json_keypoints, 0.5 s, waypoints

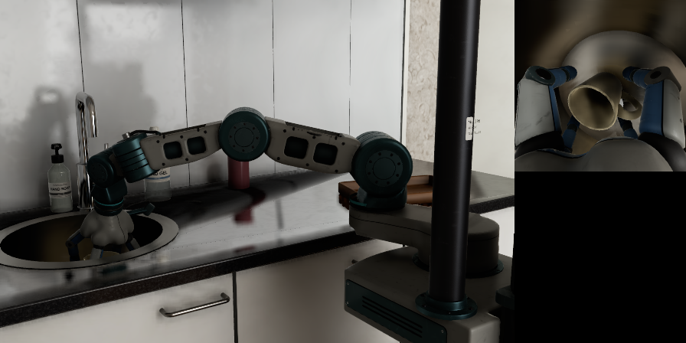R 610 488 813, 34 1 -94, -74 62 -26, 109, tips 0 -65 157, 63 0 157, 0 63 157, -67 0 158. Camera -636 831 1286, 84 -50 -20, -51 -86 -2
{"arm": {"points": [569.1, 487.0, 926.1, 657.3, 447.8, 830.0, 562.3, 528.0, 796.4], "thumb": [0.0, -64.6, 157.0], "index": [62.9, 0.0, 157.5], "middle": [0.0, 63.2, 157.3], "ring": [-67.3, 0.0, 157.6]}}

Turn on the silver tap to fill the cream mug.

{"arm": {"points": [562.0, 487.0, 957.0, 640.7, 455.9, 857.6, 564.7, 520.0, 830.7], "thumb": [0.0, -50.2, 157.0], "index": [51.2, 0.0, 157.4], "middle": [0.0, 51.4, 157.3], "ring": [-51.4, 0.0, 157.7]}}
